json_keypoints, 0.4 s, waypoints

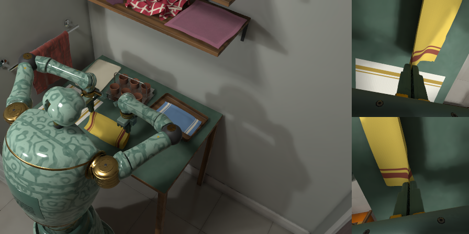R 457 -67 92, 0 0 -100, 100 1 0, 2. L 455 177 93, -1 1 -100, -100 -1 1, 2. Base. Camera -395 -767 1455, 59 30 -75, 53 -84 8
{"right": {"points": [457.3, -66.6, 212.3, 446.0, -67.1, 92.3, 467.7, -66.8, 92.3]}, "left": {"points": [455.9, 176.7, 212.7, 444.3, 177.3, 92.8, 466.0, 177.5, 92.7]}, "base": [0.0, 0.0, 0.000]}

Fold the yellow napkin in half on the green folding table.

{"right": {"points": [503.4, -67.6, 163.6, 493.3, -67.2, 43.6, 513.6, -67.0, 43.6]}, "left": {"points": [501.1, 177.9, 163.5, 490.9, 178.0, 43.5, 510.9, 178.3, 43.5]}, "base": [-0.1, 0.0, 0.000]}
